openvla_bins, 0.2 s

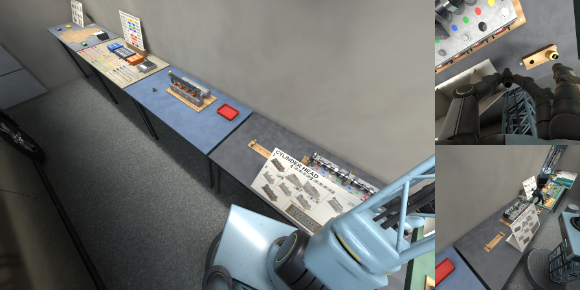R 680 317 681, 1 57 82, 32 77 -55, 18, tips 0 -22 175, 30 98 175, 0 19 178, -30 96 176. Base. Camera 937, 0 -57 -82

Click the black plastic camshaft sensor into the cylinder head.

119 87 124 128 128 128 6 128 128 128 128 128 128 128 128 128 128 128 128 128 128 128
